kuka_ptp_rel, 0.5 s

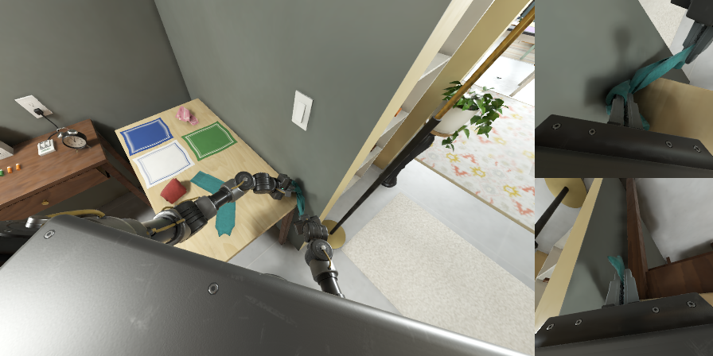R joints -2 -8 -19 78 9 -42 156, 485 -59 729, 56 19 -81, -49 86 -14, 4. L joints 25 11 -38 71 -35 -24 -50, 583 13 828, 45 -62 -64, -61 32 -73, 4. Torso joints 874. Base. Head 15 55. Camera 120 19 1559, 55 15 -82, 26 -97 0

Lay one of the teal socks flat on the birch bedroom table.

R: PTP_REL {A1 3.33, A2 2.13, A3 -10.01, A4 2.23, A5 17.98, A6 -13.93, A7 -14.54}
R: GRIP(5.0)
L: PTP_REL {A1 0.00, A2 0.03, A3 0.03, A4 0.14, A5 -0.07, A6 -0.10, A7 0.09}
L: GRIP(0.0)
